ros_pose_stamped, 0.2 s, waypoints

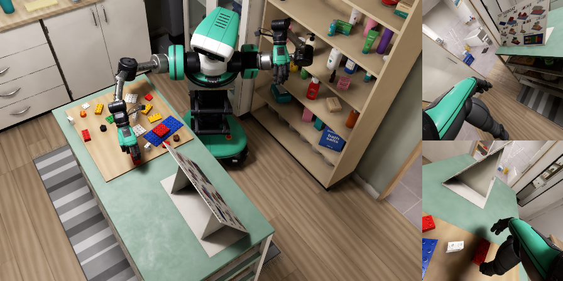R 688 -384 77, 0 0 -100, 94 35 0, 75, tips 15 2 124, 24 92 125, 6 92 125, -10 40 66, -21 39 60. L 426 281 280, 1 0 -100, -100 0 -1, 96, tips 15 12 123, 21 -106 124, 4 -106 125, -13 -107 122, -28 -104 102. Base. Camera 1725 -118 1412, -63 5 -78, 6 100 1
right_pose: {position: {x: 0.6876, y: -0.3842, z: 0.0767}, orientation: {x: 0.570, y: 0.821, z: 0.000, w: 0.002}}
right_gripper: {position: 0.0745}
right_thumb: {thumb_x: 0.0150, thumb_y: 0.0023, thumb_z: 0.1243}
right_index: {index_x: 0.0237, index_y: 0.0916, index_z: 0.1251}
right_middle: {middle_x: 0.0064, middle_y: 0.0920, middle_z: 0.1253}
right_ring: {ring_x: -0.0100, ring_y: 0.0400, ring_z: 0.0660}
right_little: {little_x: -0.0210, little_y: 0.0388, little_z: 0.0598}
left_pose: {position: {x: 0.4257, y: 0.2805, z: 0.2802}, orientation: {x: -0.708, y: 0.706, z: -0.001, w: 0.004}}
left_gripper: {position: 0.0960}
left_thumb: {thumb_x: 0.0151, thumb_y: 0.0121, thumb_z: 0.1230}
left_index: {index_x: 0.0211, index_y: -0.1057, index_z: 0.1242}
left_middle: {middle_x: 0.0040, middle_y: -0.1062, middle_z: 0.1253}
left_ring: {ring_x: -0.0125, ring_y: -0.1069, ring_z: 0.1215}
left_little: {little_x: -0.0281, little_y: -0.1044, little_z: 0.1022}
base: {forward: 0.0000, left: 0.0000, turn_left: 0.000}

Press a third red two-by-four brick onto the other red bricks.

right_pose: {position: {x: 0.6857, y: -0.3860, z: 0.0575}, orientation: {x: 0.567, y: 0.824, z: 0.003, w: -0.001}}
right_gripper: {position: 0.0742}
right_thumb: {thumb_x: 0.0149, thumb_y: 0.0018, thumb_z: 0.1243}
right_index: {index_x: 0.0237, index_y: 0.0902, index_z: 0.1252}
right_middle: {middle_x: 0.0064, middle_y: 0.0913, middle_z: 0.1253}
right_ring: {ring_x: -0.0101, ring_y: 0.0401, ring_z: 0.0660}
right_little: {little_x: -0.0210, little_y: 0.0388, little_z: 0.0593}
left_pose: {position: {x: 0.4258, y: 0.2803, z: 0.2801}, orientation: {x: -0.708, y: 0.706, z: -0.001, w: 0.003}}
left_thumb: {thumb_x: 0.0151, thumb_y: 0.0120, thumb_z: 0.1231}
base: {forward: -0.0001, left: -0.0001, turn_left: 0.000}
